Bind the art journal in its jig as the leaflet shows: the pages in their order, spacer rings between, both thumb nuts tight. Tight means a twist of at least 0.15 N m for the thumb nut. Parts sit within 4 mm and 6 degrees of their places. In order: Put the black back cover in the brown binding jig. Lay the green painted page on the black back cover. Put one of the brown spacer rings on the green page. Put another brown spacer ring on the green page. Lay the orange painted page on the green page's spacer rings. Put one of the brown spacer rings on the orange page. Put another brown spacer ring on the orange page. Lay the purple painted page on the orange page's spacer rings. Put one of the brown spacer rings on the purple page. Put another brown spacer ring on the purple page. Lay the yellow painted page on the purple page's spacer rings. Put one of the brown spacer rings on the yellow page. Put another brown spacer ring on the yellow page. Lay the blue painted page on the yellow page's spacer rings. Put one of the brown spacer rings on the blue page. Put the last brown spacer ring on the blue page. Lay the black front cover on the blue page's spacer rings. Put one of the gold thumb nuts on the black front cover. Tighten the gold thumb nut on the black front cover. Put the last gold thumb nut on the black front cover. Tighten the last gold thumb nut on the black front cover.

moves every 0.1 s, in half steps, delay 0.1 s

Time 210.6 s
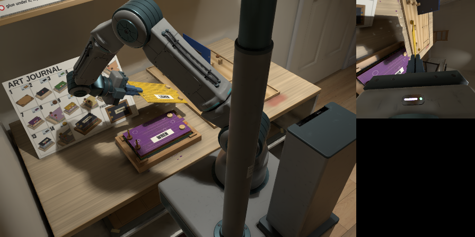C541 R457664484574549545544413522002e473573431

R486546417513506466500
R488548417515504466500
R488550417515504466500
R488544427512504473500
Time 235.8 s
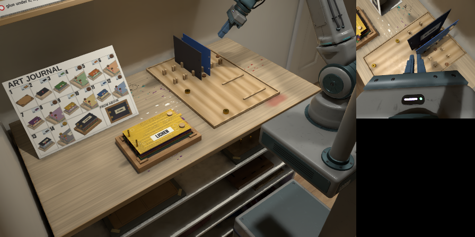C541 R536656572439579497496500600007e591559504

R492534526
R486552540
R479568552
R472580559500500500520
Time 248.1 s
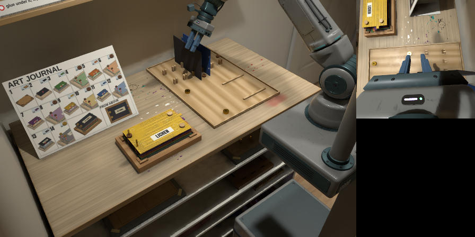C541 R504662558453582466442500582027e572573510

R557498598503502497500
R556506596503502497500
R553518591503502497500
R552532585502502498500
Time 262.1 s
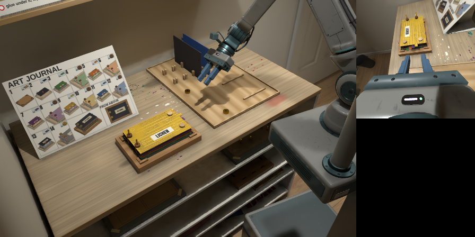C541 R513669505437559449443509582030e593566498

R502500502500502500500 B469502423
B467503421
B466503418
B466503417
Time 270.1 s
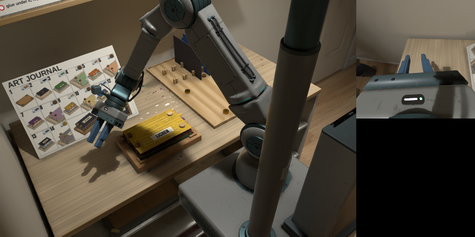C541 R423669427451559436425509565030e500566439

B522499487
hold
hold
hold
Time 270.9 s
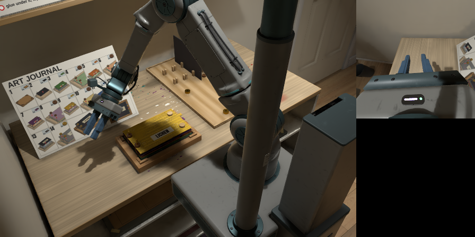C541 R419669437450559436426509567030e496566447

hold
hold
R506500507500502502500 B500500500
R514502515500506502500
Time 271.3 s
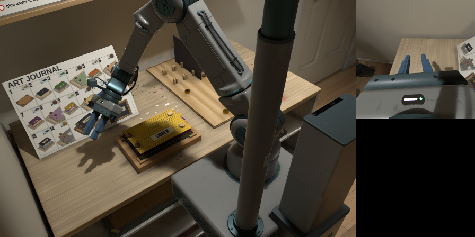C541 R419669436450559436426509567030e496566447

R530504532501514504500
R544506552502520508503
R558508569503528512500
R567510579503532514495
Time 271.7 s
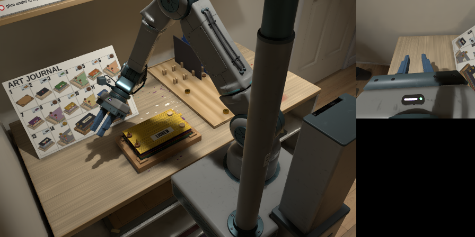C541 R424670442443557442432506573033e500564449

R572510584503534514500
R573510586503534514500
R573510586503534514500
R574510586503534514500
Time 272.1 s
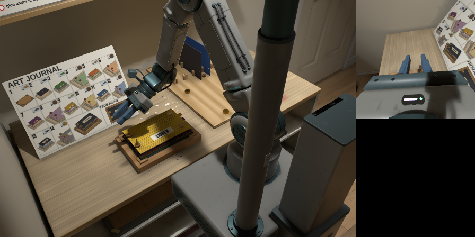C541 R437672458427553457449500586028e510563456

R574510586503534514500
R575510588503534514500
R575510588503532514500e532520542
R577510587503534514500
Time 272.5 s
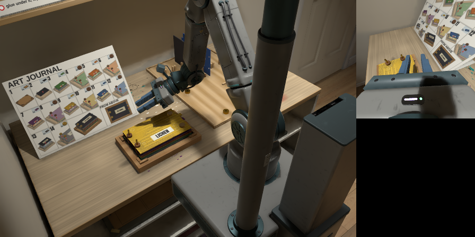C541 R455674479412544481476493597028e518565464

R577510587503534514500
R577508587503534514500
R577508587503534514500
R577510589503534514500
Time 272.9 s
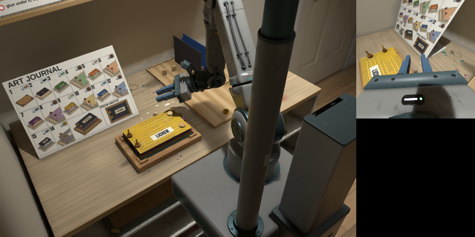C541 R470676495407536502498490599028e526570474

R579510589503534514500
R581510586503534514500
R581508586503534514500
R581510588503536514500
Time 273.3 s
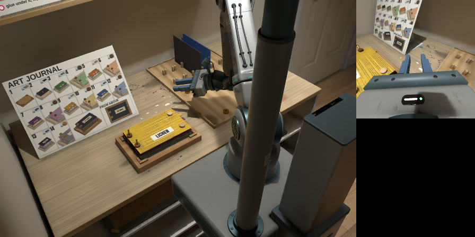C541 R489678516407525528526489596028e536578482

R581510588503536516500e540540532
R583510586503534516500e541540530
R583508586503534514500e540538524
R583508586503536514500
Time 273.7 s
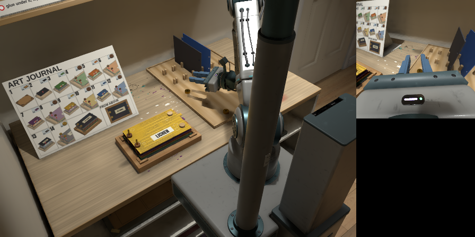C541 R506680535415515551550491586028e546586489

R583510586503536514500
R583510586503534514500
R574512582503532512500
R557512573503530512500
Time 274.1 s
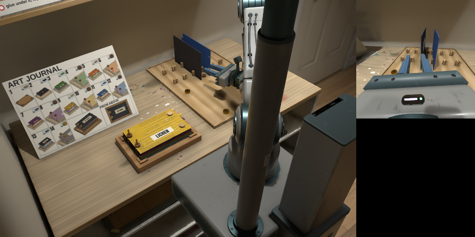C541 R522682551428506569569495572028e555594493

R529514557500524510500
R503516540499516506500
R489512523500508502500
R484508510
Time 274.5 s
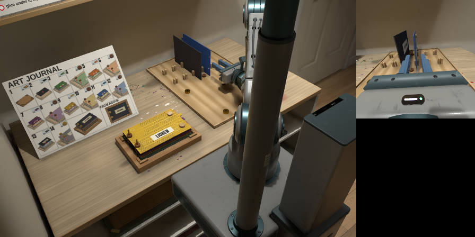C541 R532685566443500582582500557028e558600496

hold
R496502501
hold
hold
hold
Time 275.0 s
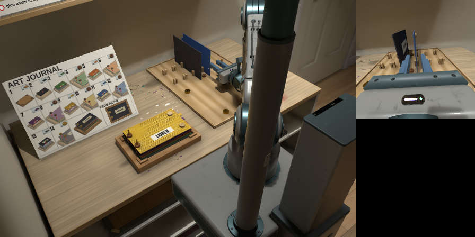C541 R530686567444500583583500556028e557602497

R492502508
R484506520
R476512532e479514509
R475514536
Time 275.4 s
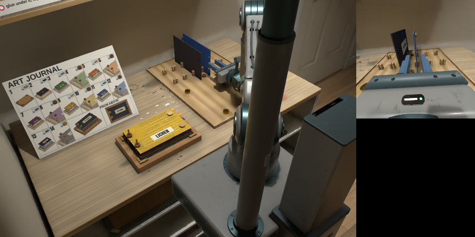C541 R528687570444500583583500556028e556603497

R478512531
R484508522
R492504512
hold
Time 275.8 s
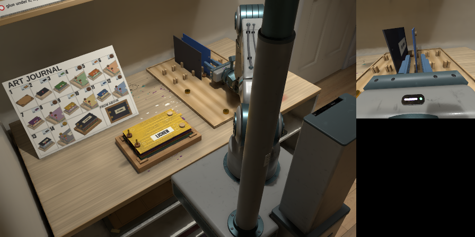C541 R524690576444500583583500556028e553606499

R500498500
R500498498500500500472
hold
hold
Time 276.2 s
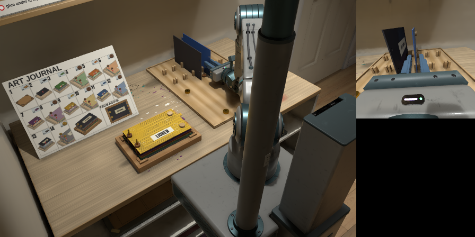C541 R523689576444500583583500556005e553607499

R500500500
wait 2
R500494500
R500486500
R500464500
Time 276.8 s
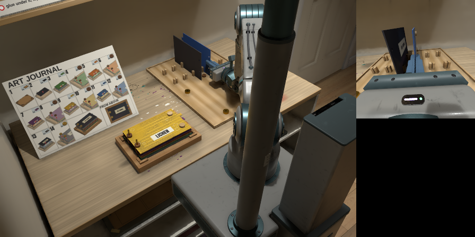C541 R523689576444500583583500556002e553606499

R500444498
R501422496504498501500
R502412491509494502500
R504414483515490505500
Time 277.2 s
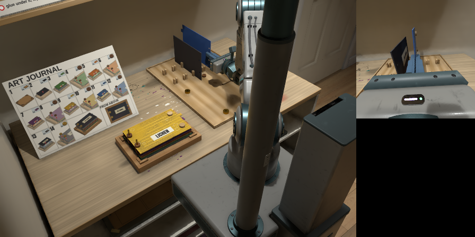C541 R524676575443498582582499557002e553597495

R504422472522486505500
R502430463528482506500e512486491
R501438457532480507500e512498497
R497448451535480509500
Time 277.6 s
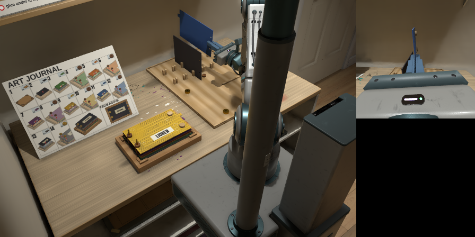C541 R524661570436486575577493564002e555589491

R495456448535480509500
R487462443533478509500e530512504
R482468438533478509500e545514500
R479474435533478509500e551520501
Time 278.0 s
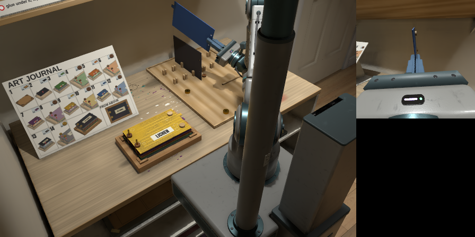C541 R522651557426463556566479572002e559591491

R475482434530476508500e549524501
R471488433530474508500e548526502
R469492433530472508500e544534505
R467498434528472508500e540538505
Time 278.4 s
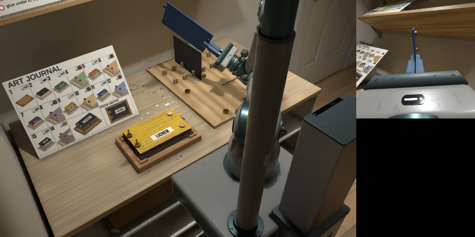C541 R517647543421449533554466577002e569595491

R465502434528472508500e536540506
R465504434528472508500e532544507
R466506438528472508500e530546508
R466508440526472508500e528550508
